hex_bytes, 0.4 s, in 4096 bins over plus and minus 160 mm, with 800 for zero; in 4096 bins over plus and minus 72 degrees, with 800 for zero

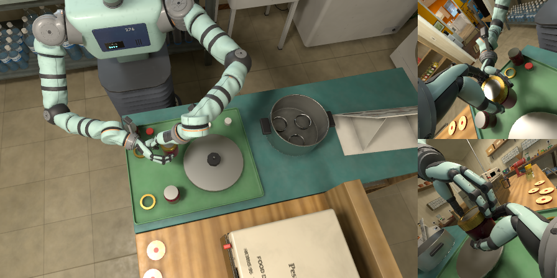R -114 925 358, 94 21 28, 29 0 -96, 51, tips 10 8 105, 19 71 105, 4 72 105. L -111 882 356, 2 100 8, 99 -3 14, 66, tips 13 0 105, 18 -79 106, 3 -79 106. Base. Camera 1085, 3 92 39, 100 -3 0

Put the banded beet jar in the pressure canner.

8008008008008008008D180F8067F98008008008008008007BE7F980B7ED8556C82EC800800800800800800800800800800800800
